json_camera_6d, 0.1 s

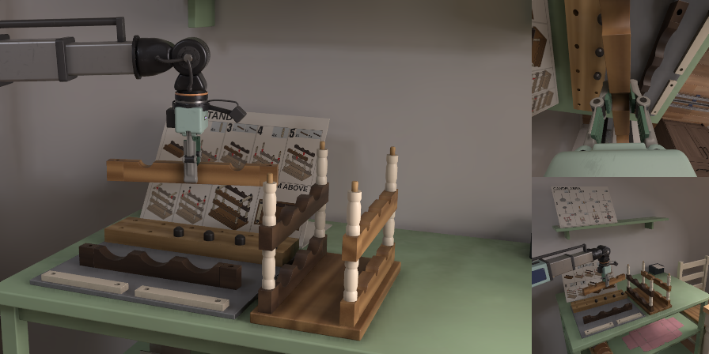R -144 -8 1514, -1 97 23, -11 23 -97, 24. Camera 1336, 1 -97 -23
{"arm": {"position": [-0.144, -0.008, 1.514], "rotation": [0.994, 0.034, -0.107, -0.112, 0.231, -0.966], "gripper": 0.024}}

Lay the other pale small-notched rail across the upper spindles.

{"arm": {"position": [-0.112, -0.060, 1.486], "rotation": [0.999, -0.001, 0.046, 0.045, 0.234, -0.971], "gripper": 0.000}}
